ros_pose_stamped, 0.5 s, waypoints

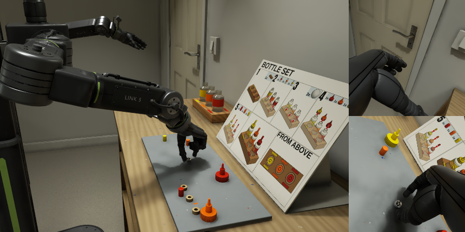R 372 -443 32, 0 -1 -100, 97 25 0, 14, tips 12 20 105, 13 58 105, 6 36 62, -9 34 55, -18 33 50. L 523 330 254, 55 -57 -61, -72 -70 0, 81, tips 13 10 103, 18 -89 104, 3 -90 105, -11 -90 102, -24 -88 86. Base. Camera 3 -1088 406, 42 85 -33, 89 -45 0
right_pose: {position: {x: 0.3723, y: -0.4433, z: 0.0324}, orientation: {x: 0.612, y: 0.791, z: -0.001, w: 0.003}}
right_gripper: {position: 0.0141}
right_thumb: {thumb_x: 0.0124, thumb_y: 0.0205, thumb_z: 0.1048}
right_index: {index_x: 0.0127, index_y: 0.0581, index_z: 0.1052}
right_middle: {middle_x: 0.0056, middle_y: 0.0362, middle_z: 0.0623}
right_ring: {ring_x: -0.0086, ring_y: 0.0337, ring_z: 0.0554}
right_little: {little_x: -0.0183, little_y: 0.0330, little_z: 0.0497}
left_pose: {position: {x: 0.5226, y: 0.3302, z: 0.2538}, orientation: {x: 0.827, y: -0.351, z: 0.404, w: 0.171}}
left_gripper: {position: 0.0806}
left_thumb: {thumb_x: 0.0127, thumb_y: 0.0104, thumb_z: 0.1033}
left_index: {index_x: 0.0177, index_y: -0.0891, index_z: 0.1042}
left_middle: {middle_x: 0.0033, middle_y: -0.0896, middle_z: 0.1052}
left_ring: {ring_x: -0.0105, ring_y: -0.0901, ring_z: 0.1021}
left_little: {little_x: -0.0237, little_y: -0.0879, little_z: 0.0857}
base: {forward: 0.0000, left: 0.0000, turn_left: 0.000}

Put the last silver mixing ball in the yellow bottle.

right_pose: {position: {x: 0.3717, y: -0.4437, z: 0.0219}, orientation: {x: 0.611, y: 0.791, z: -0.001, w: 0.004}}
right_gripper: {position: 0.0120}
right_thumb: {thumb_x: 0.0125, thumb_y: 0.0236, thumb_z: 0.1048}
right_index: {index_x: 0.0127, index_y: 0.0555, index_z: 0.1052}
right_middle: {middle_x: 0.0055, middle_y: 0.0363, middle_z: 0.0625}
right_little: {little_x: -0.0179, little_y: 0.0335, little_z: 0.0494}
left_pose: {position: {x: 0.5223, y: 0.3303, z: 0.2540}, orientation: {x: 0.827, y: -0.351, z: 0.405, w: 0.171}}
left_thumb: {thumb_x: 0.0126, thumb_y: 0.0103, thumb_z: 0.1033}
left_ring: {ring_x: -0.0106, ring_y: -0.0901, ring_z: 0.1021}
base: {forward: 0.0000, left: -0.0001, turn_left: 0.000}
